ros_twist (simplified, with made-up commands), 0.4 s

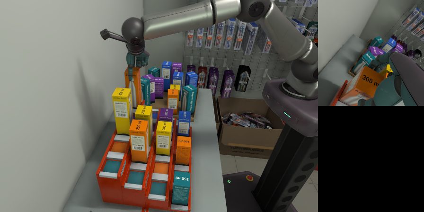R 687 -195 318, 13 -4 -99, -31 -95 0, 65, tips 15 7 124, 24 87 126, 6 86 125, -10 40 66, -21 39 59. Base. Camera 731 596 721, -16 -80 -59, -98 18 1

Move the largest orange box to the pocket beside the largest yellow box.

twist: {linear: {x: 0.001, y: -0.001, z: -0.002}, angular: {x: 0.00, y: -0.02, z: 0.00}}
gripper: {position: 0.050}
thumb: {thumb_x: 0.000, thumb_y: 0.020, thumb_z: 0.000}
index: {index_x: 0.000, index_y: -0.020, index_z: 0.000}
middle: {middle_x: 0.000, middle_y: -0.024, middle_z: 0.000}
ring: {ring_x: 0.000, ring_y: 0.000, ring_z: 0.000}
little: {little_x: 0.000, little_y: 0.000, little_z: 0.000}
cmd_vel: {linear: {x: 0.000, y: 0.000}, angular: {z: 0.000}}
